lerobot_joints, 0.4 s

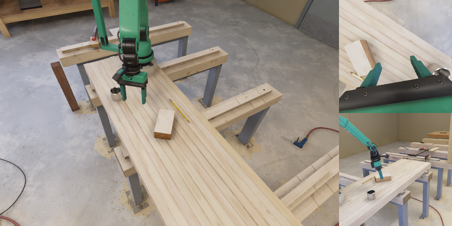R joints -16 7 130 31 16, 356 101 737, 20 6 -98, 0 -100 -6, 76. Camera 907 377 1333, -65 -14 -75, -26 97 4
{"j1.pos": -15.8, "j2.pos": 7.1, "j3.pos": 129.9, "j4.pos": 30.7, "j5.pos": 16.1, "grip.pos": 69}

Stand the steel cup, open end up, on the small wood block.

{"j1.pos": 1.0, "j2.pos": -1.0, "j3.pos": 140.5, "j4.pos": 33.7, "j5.pos": 4.0, "grip.pos": 69}
